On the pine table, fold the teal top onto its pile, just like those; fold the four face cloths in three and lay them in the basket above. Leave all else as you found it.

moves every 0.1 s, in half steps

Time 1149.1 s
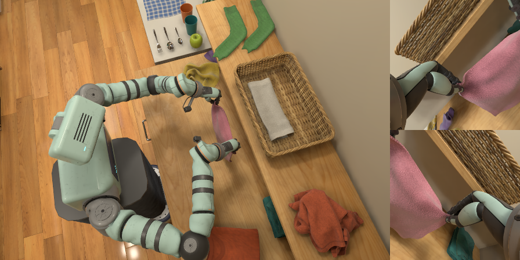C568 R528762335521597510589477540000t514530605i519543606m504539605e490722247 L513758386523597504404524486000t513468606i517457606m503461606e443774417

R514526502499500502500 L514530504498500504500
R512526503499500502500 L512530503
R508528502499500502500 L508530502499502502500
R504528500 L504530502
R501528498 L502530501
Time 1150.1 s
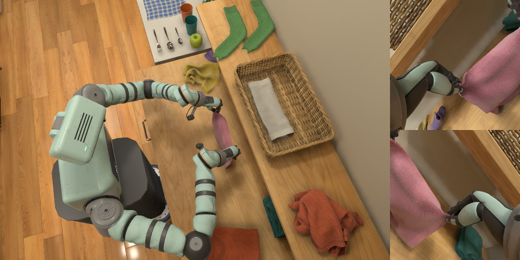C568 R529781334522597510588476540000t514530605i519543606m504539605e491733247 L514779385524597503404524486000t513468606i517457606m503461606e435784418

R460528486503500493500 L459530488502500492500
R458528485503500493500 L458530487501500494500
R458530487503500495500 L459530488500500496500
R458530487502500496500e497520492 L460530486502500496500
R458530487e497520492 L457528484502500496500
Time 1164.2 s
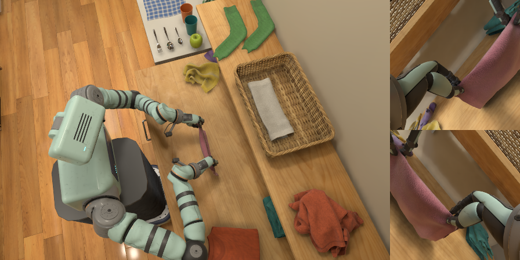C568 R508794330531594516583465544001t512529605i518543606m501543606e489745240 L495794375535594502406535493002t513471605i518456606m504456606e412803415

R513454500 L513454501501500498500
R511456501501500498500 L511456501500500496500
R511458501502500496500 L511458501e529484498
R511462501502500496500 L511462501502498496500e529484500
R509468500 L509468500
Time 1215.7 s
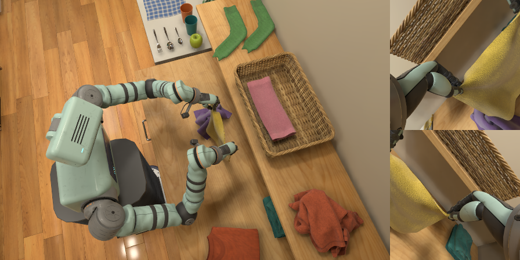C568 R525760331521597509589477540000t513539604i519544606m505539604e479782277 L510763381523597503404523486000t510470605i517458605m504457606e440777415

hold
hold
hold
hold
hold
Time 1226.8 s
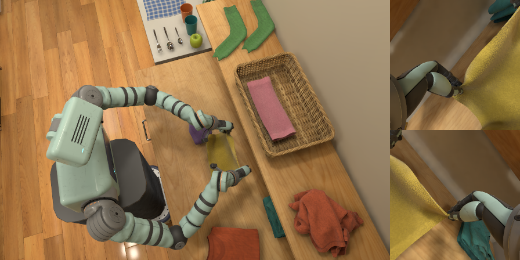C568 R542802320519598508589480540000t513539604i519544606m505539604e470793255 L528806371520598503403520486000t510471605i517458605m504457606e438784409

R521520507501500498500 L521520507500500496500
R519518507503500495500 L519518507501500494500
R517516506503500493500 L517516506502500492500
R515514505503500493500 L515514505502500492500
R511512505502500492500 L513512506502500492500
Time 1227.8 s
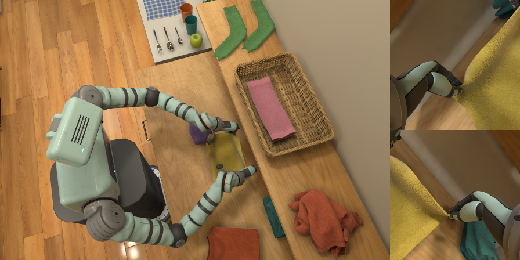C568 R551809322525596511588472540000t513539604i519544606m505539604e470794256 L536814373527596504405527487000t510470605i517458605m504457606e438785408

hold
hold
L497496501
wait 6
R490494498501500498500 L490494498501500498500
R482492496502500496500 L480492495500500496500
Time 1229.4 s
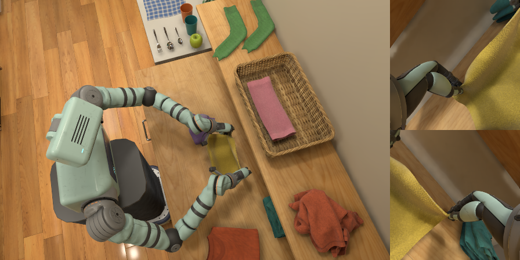C568 R545808320530594513586467539000t513539604i519544606m505539604e464798252 L530813371530595505406531487000t510470605i517458605m504457606e434788410

R468500492503500493500 L477500494499500497500
R468504492504500491500 L476504495502500496500
R469508490504500491500 L476504495502500496500
R469510490504500491500 L477506494
R470510493504500491500 L478508494499500497500
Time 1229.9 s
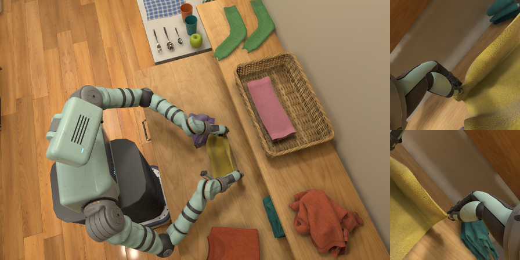C568 R537810318538591517583459537000t513539604i519544606m505539604e455803247 L524814370533594505407533487000t510470605i517458605m504457606e429792411

R470514493503500493500 L478510494500500496500
R470516493503500493500 L478510494500500496500
R475518493504500491500 L481512493502500496500
R477520494504500491500 L483512494502500496500
R480520495503500493500 L486510496
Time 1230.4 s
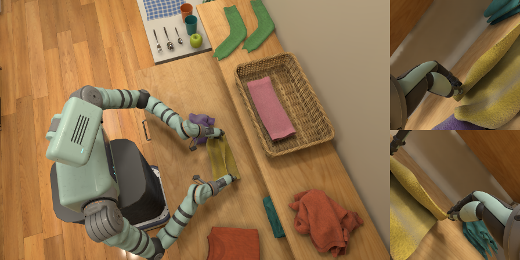C568 R529815316546587520579450536000t513539604i519543606m505539604e445808244 L518818368536593505408537487000t510470605i517458605m504457606e424796411

R482520496503500495500 L489508499
R485520495503500495500 L490510498
R486520496 L492508498e497500503
R488520497502500496500 L494506499e498498504
R490520498502500496500 L494506499e497500501
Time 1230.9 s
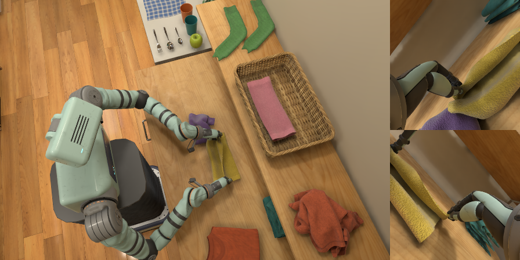C568 R526822315550584522577446534000t513539604i519543606m505539604e438810242 L516821368537593505408537487000t510470605i517458605m504457606e423797412

R492518498502500496500 L494506499e498502499
R494516499 L496504498
R496510500
hold
hold
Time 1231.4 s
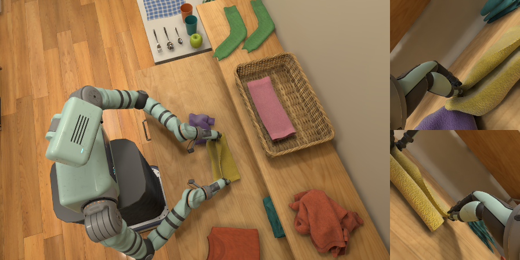C568 R525826315551583522576444534000t513539604i519543606m505539604e435811243 L516823367537593505408537487000t510470605i517458605m504457606e422797412

L497496501
hold
hold
R500496500
hold
R500496500
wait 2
Li499517492
R496496498t502515493i498489495m499499499 Lt504480492i500510495m500505496
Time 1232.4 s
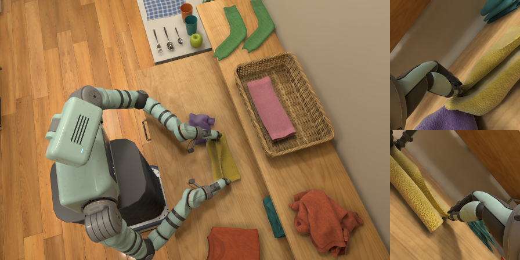C568 R525826315551583522576445534000t513539604i519543606m505539604e435811243 L516822367537593505408537487000t511470605i517458606m504457606e422797412

Rt501496499i499502499m499509501 L496494498t503496497i501495499m500494498
R495496497499500502500t500483500i499513499m499515501 L496494498499500502500t502507500i500484501m500487499
R494496499t500480500i499515499m499513501 L496496500t502510500i499485500m500487499
R494496499499500502500t501481500i498513499m499512501 L496494500499500502500t501511501i499488500m500490500
R496496500499500502500t500492500i499505500 L496494500t500505500i500496499m500496500
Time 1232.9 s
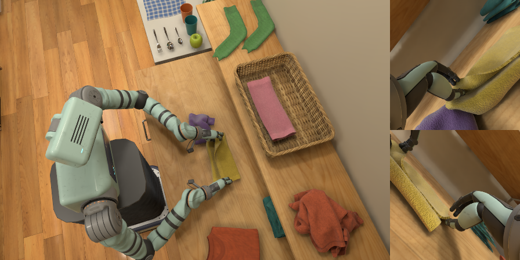C568 R524825314550584522576445534017t513524604i519556605m504552605e435811242 L515822367536593505408536487020t513476605i518444606m503444605e422797412

R496496498499500502500t500499500 L496494500499500502500i500500499
R496496498 Li500501500m500501500
R496496500499500502500i500499500
R496496500 L496496498
hold
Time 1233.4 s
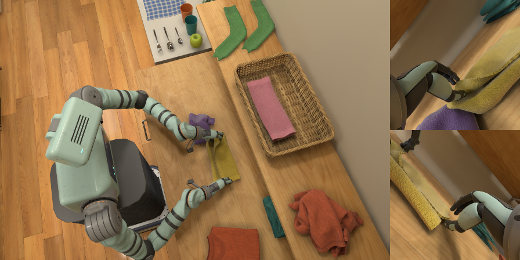C568 R524825314548585521577447535024t513521604i518558605m503558605e435810242 L515822367534594505407535487024t513479604i518442605m503442605e422797412

R498496499
hold
R497494501t500502500i500499500m500498500 L499494502501500503500t500503500i500497500m500497500
R494484499498498504500t500503500m500499500 L497482501500500504500t500505500i500495500m500495500
R490472498497496507500t501510498i500494499m500497499 L496468498499502506500t500504500i500496500
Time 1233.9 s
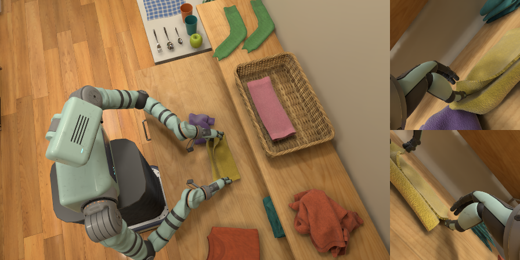C568 R523823314546586521578449536021t513523604i518557605m503556605e436810241 L514819367532595504406533487031t513483605i518439605m503439605e423797411

R488464497496496509500t500501500i500501500m500499500e525486483 L496462498499504506500
R486464496495496511500t500508498i500495499m500497499e528484487 L494460499499504506500
R486464498494496513500t499496501i500501501m500500501e527486490 L491460500498504508500
R484462501494494513500t500503499i500497500m500499500 L488460503498506508500
R481464509492492512500t500495501i500502501m500501501 L481462509500508509500
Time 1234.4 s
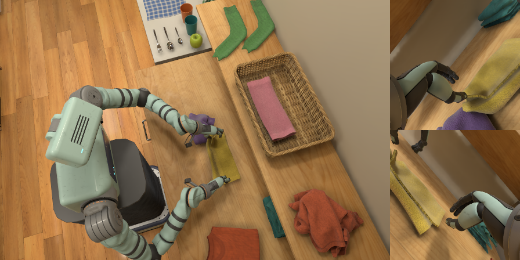C568 R519814314536591519581460542014t513527603i518554605m503555605e443806238 L512809367525597502404526492033t513484604i518437605m503437605e425794413

R480462515492492512500 L475462517499510511500e503482528
R477464522492492512500 L468464523499512511500e497480536
R473466530492490512500 L463464527500514509500
R473466534494490513500 L460466530500514509500
R473466534492490512500 L460468530499512511500
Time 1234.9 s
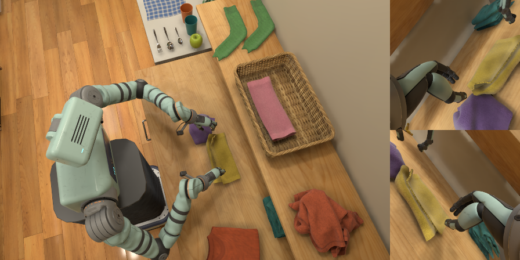C568 R512805321524596515581472551019t513523604i518556605m503555605e451804243 L503800374517599500401517503033t513484604i518437605m503437605e423790422

R473468534492488512500 L463470527500512509500
R472472531493488510500 L464474525500512509500
R472474531493490510500 L465478524500512509500
R474474532493490510500 L468478521499512506500
R474476532494490508500 L468480521500510504500
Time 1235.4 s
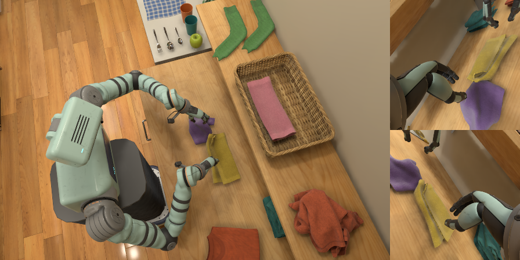C568 R505799330513599510577484561019t513523604i518556605m503555605e459802254 L493794381510599498402510515033t513484604i518437605m503437605e418785431

R474480532494490508500 L469482519502510505500
R474482532494490508500 L472484518502508505500
R478482529495490506500 L474484519500508504500
R479484528496492505500 L475488515500508504500
R480488524496492505500 L477490511500508504500
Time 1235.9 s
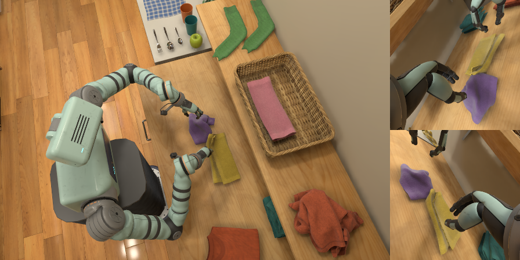C568 R499795338506600505572492568019t513523604i518556605m503555605e464799263 L486791386506600499403506523033t513484604i518437605m503437605e413780438

R487492514 L486492507
hold
hold
L499498497
hold
hold
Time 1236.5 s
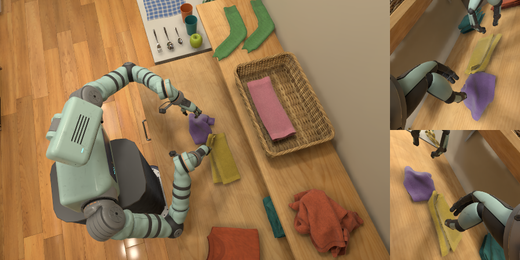C568 R498794339505600505571493570019t513523604i518556605m503555605e465799265 L485791387505600499403505524033t513484604i518437605m503437605e412779439

hold
R497498497 L499498497
hold
hold
hold
R513506510500498500500t500502500i500498500m500499500 L508508502500494500500t500506500i500495500m500495500
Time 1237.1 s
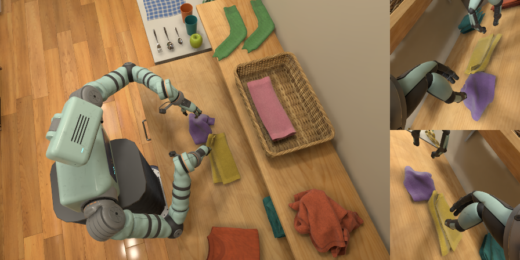C568 R498795339505600505571493570019t513523604i518556606m503555605e465799265 L486791387505600499403505523034t513484604i518437605m503437605e412779439

R526516521499496502500t500506499i500495499m500497499 L521520503500488500500t500511500i500489500m500489500
R530522525499494502500t500501500i500497500m500497500 L527528504501484498500t500512500i500488500m500488500
R532524526500494500500t500503499i500497499m500498499 L527528504501484498500
R532524526500494500500t501511497i499493498m500496499 L524528505500484500500
R532524526500494500500t500499500i500499500m500499500 L524528505500484500500
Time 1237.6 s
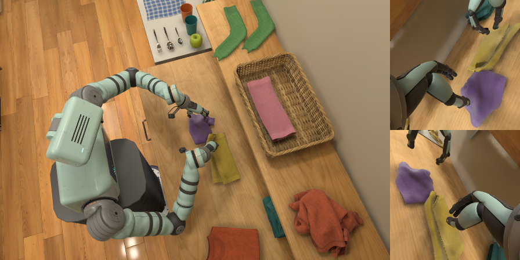C568 R507802347503600504568495574005t513531602i517548604m503551604e467797268 L493800388505600499401505509059t512496605i518425605m503425605e414784435

R530526527500496500500t500505499i500496499m500498500 L523528502501486498500
R528528526500496500500t499495502i500503501m500501501 L522528501501486498500
R527528523501496498500t500502500i500499500m500499500 L517526501500488500500
R523530522501496498500t500496501i500504501m500501500 L514524502502492501500
R521532521501496498500m500501500 L512524499502492501500
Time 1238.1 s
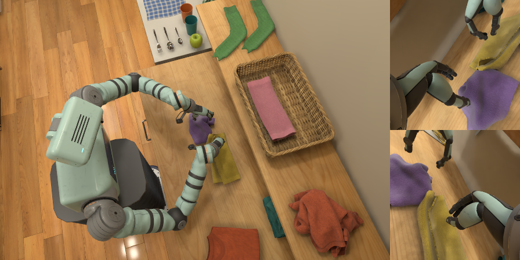C568 R515811354503600503565495576009t513529604i518550605m503551605e469795272 L499808389504600500400504498059t512497605i518425605m503424605e416788430

R519530520t500497501 L510522498500492500500
R517530516500496500500 L509520500500494500500
R515530516 L507520499500496500500
R510526511 L504520500500496500500
R506524507 L503518499
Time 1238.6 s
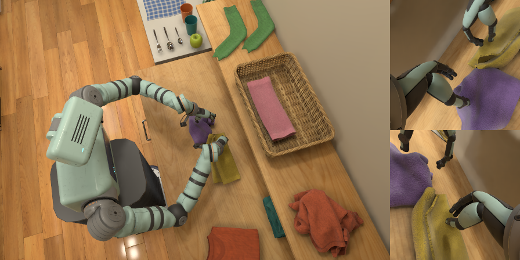C568 R520820358503600503563496578012t513527604i518552605m503552605e469794276 L501814389504600500400504493059t512497605i518425605m503424605e416790427

R503522503 L501518498
R501520503 L499518497
R500518500 L498516499
R498516499 L498516499
R498514499 L498514499
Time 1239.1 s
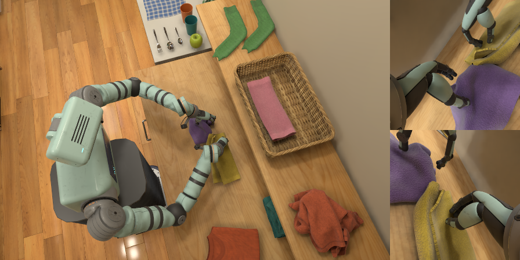C568 R520826359503600503563495578012t513527604i518552605m503552605e468795276 L501820389504600500400504493059t512497605i518425605m503424605e415792426

R500512500 L498512499
R500508500 L499512497
R498506499 L500510500
R498504499 L500504500
hold
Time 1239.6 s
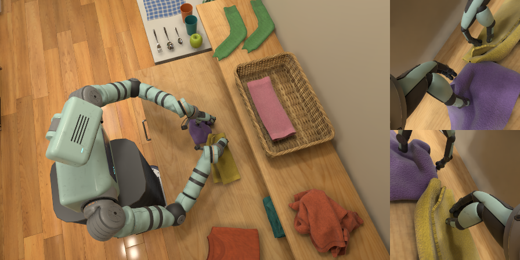C568 R520828359503600503563495578012t513527604i518552605m503551605e468796276 L501823389504600500400504493059t512497605i518425605m503424605e414793426

hold
Ri500499500 Lt500497500i500502500m500503500
Lt500495500i500504500m500505500
Rt500501500 L498498499t500495500i500505500m500505500
Rm500501501 Lt500495500i500505500m500505500
Lt500496500i500505500m500505500
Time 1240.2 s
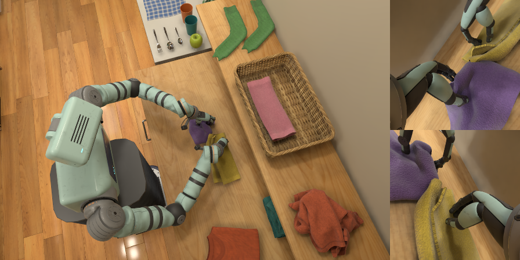C568 R520828359503600503563495578012t513527604i518551605m503551605e468795277 L501823389504600500400504493048t513491605i518430605m503431605e414793426

Lt500496500i500505500m500505500
Lt500496500i500505500m500505500
Lt500496500i500505500m500505500
Lt500496500i500505500m500505500
Lt500496500i500505500m500505500
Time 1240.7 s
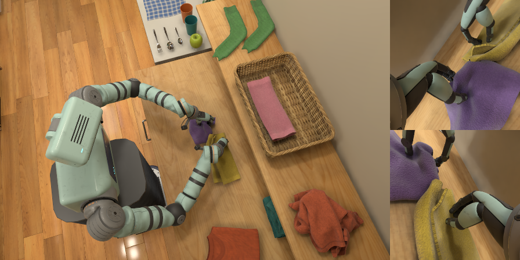C568 R520828359503600503563495578012t513527605i518551605m503551605e468795277 L501823389504600500400504493036t513486605i518437605m503438605e414793426

Lt500496500i500505500m500505500
Lt500496500i500505500m500505500
Lt500495500i500506500m500505500
Lt500495500i500506500m500505500
Lt500495500i500506500m500505500
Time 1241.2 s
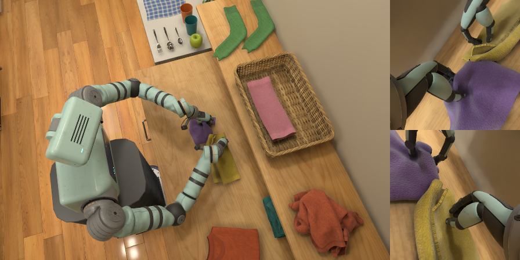C568 R520828359503600503563495578012t513527605i518551605m503551605e468795277 L501823389504600500400504493021t512480605i517446606m503446605e414793426

Lt500495500i500506500m500505500
Ri500500501 Lt500494500i500506500m500505500
Lt500494500i500506500m500505500
Lt500494500i500507500m500505500
Lt500493499i500507499m500506499
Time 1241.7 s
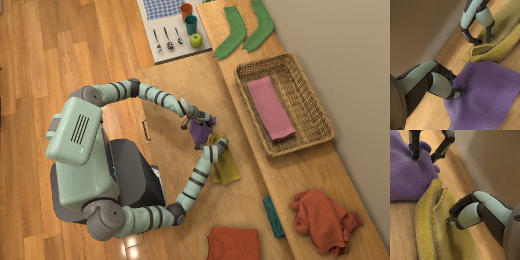C568 R520828359503600503563495578012t513527605i518551606m503551605e468795277 L501823389504600500400504493010t513476605i518453607m503452606e414793426

Lt500492499i500509498m500506499
Ri501501499 Lt500496499m500507499
Rm501502500 Li500503499m500507499
Lm500508499
Lt501486497i499507498m501504498
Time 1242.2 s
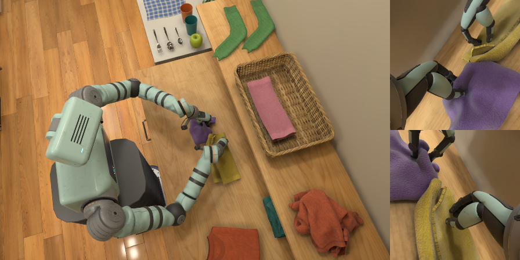C568 R521828359503600503563495578012t513527605i518552605m504552605e468795277 L501823389504600500400504493008t513477606i518456606m502457607e414793426

Rt499501500m500501501 Lt502474491i498515493m501507495
Lt504463483i497523488m502511492
Ri499500500m499501501 Lt505462481i497524487m501513492
Lm502512493
Lt505464482
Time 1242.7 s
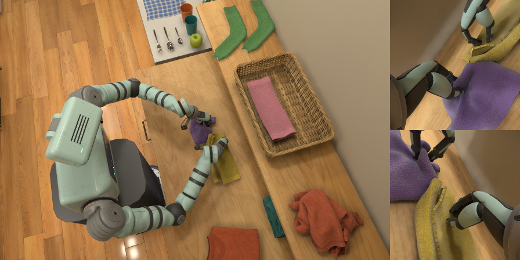C568 R520828359503600503563495578012t512527605i518552605m503552605e468795277 L501823389504600500400504493003t513474605i518458606m505457606e414793426

Rt500501500m500501501
Lt504464482
L499498497
Rm500501500
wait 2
Ri500499501 L500498500
hold
Rt501500499
Rm500500501
L499500497
Rt501500500
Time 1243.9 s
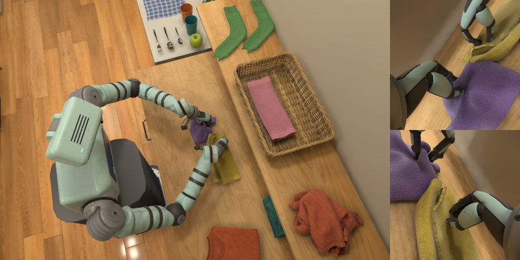C568 R520828359503600503563495578011t512527604i518551606m503551606e468795277 L501823389504600500400504493003t513473605i518458606m505457606e414793426

Rm500501500 L498498499
Ri500501499
hold
Rt501501501
hold
Rt501503500i500498500m500498500
Rt501508498i500494499m500496499
